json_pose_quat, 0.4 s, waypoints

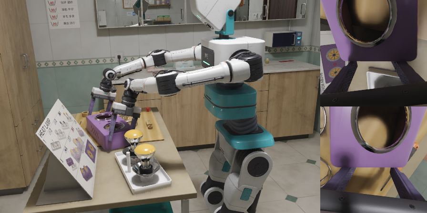R 687 -339 60, 34 5 -94, 87 36 34, 85. L 561 -5 58, 30 18 -94, -89 -30 -34, 85. Base. Camera 519 1317 625, -11 -95 -30, -99 13 -4
{"right": {"position": [0.687, -0.339, 0.060], "rotation": [0.130, 0.552, 0.815, 0.119], "gripper": 0.085}, "left": {"position": [0.561, -0.005, 0.058], "rotation": [0.165, -0.805, 0.566, -0.071], "gripper": 0.085}, "base": [0.000, 0.000, 0.000]}

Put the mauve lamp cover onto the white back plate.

{"right": {"position": [0.684, -0.323, 0.060], "rotation": [0.126, 0.553, 0.815, 0.122]}, "left": {"position": [0.565, -0.018, 0.058], "rotation": [0.162, -0.809, 0.560, -0.073]}}
